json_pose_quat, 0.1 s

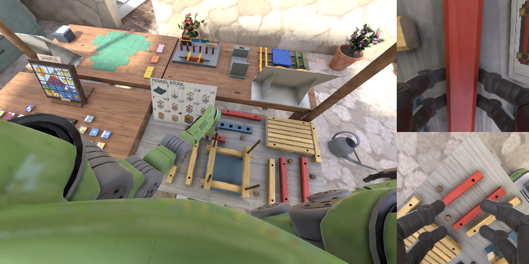R 269 -607 334, 0 0 -100, -76 65 0, 41, tips 19 -29 146, 18 28 146, -18 28 146, -18 -29 146. L 507 28 34, 0 0 -100, 99 -11 0, 27, tips 18 20 146, 18 -23 146, -18 -23 146, -18 21 146. Base. Camera 95 10 914, 43 9 -90, 20 -98 0
{"right": {"position": [0.269, -0.607, 0.334], "rotation": [0.001, -0.421, 0.907, 0.001], "gripper": 0.041, "thumb": [0.019, -0.029, 0.146], "index": [0.018, 0.028, 0.146], "middle": [-0.018, 0.028, 0.146], "ring": [-0.018, -0.029, 0.146]}, "left": {"position": [0.507, 0.028, 0.034], "rotation": [0.000, -0.746, -0.666, -0.003], "gripper": 0.027, "thumb": [0.018, 0.020, 0.146], "index": [0.018, -0.023, 0.146], "middle": [-0.018, -0.023, 0.146], "ring": [-0.018, 0.021, 0.146]}, "base": [0.000, 0.000, 0.000]}

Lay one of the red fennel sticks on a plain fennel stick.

{"right": {"position": [0.269, -0.607, 0.333], "thumb": [0.019, -0.028, 0.147], "ring": [-0.018, -0.028, 0.146]}, "left": {"position": [0.506, 0.027, 0.076], "rotation": [0.001, -0.744, -0.668, -0.003], "gripper": 0.012, "thumb": [0.018, -0.013, 0.129], "index": [0.018, 0.023, 0.119], "middle": [-0.018, 0.023, 0.119], "ring": [-0.018, -0.021, 0.120]}}
